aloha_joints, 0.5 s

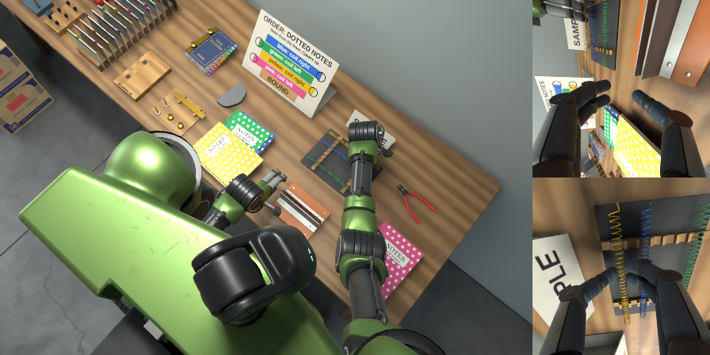R joints -32 35 50 -23 -55 -138, 632 84 40, -6 1 -100, -100 2 7, 8, tips 0 -13 144, 12 12 146, -12 12 146. L joints -2 -35 129 0 -84 2, 368 214 90, 77 -1 -64, -64 0 -77, 30, tips 0 24 145, 12 -23 146, -12 -23 147. Torso joints 706. Base. Camera 20 -57 1336, 26 23 -94, 65 -76 -1
[-0.037, -0.609, 2.256, -0.004, -1.470, 0.029, 0.23, 0.000, 0.024, 0.145, 0.012, -0.023, 0.146, -0.012, -0.023, 0.147, -0.552, 0.603, 0.866, -0.402, -0.952, -2.415, 0.06, 0.000, -0.013, 0.144, 0.012, 0.012, 0.146, -0.012, 0.012, 0.146, 0.706, 0.000, 0.000, 0.000]

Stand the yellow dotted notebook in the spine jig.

[-0.037, -0.608, 2.256, -0.004, -1.471, 0.029, 0.24, 0.000, 0.024, 0.145, 0.012, -0.023, 0.146, -0.012, -0.023, 0.147, -0.528, 0.483, 1.247, -0.336, -1.189, -2.549, 0.00, 0.000, -0.004, 0.141, 0.012, 0.004, 0.143, -0.012, 0.005, 0.143, 0.706, 0.000, 0.000, 0.000]
